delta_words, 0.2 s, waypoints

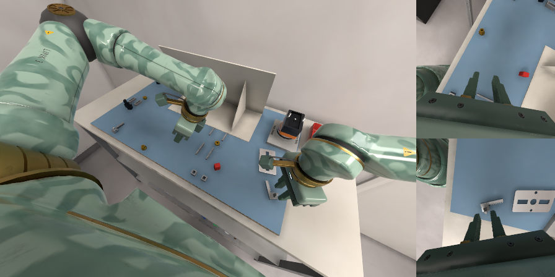R 206 399 123, 0 100 0, 2 0 100, 23. L -95 362 298, -43 89 12, 26 0 96, 30. Base. Head 30 52. Camera 465, 0 79 62, 100 0 0

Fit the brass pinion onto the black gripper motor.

R right 0 L left 59 down 13 near 2 tipnear 1 ccw 18
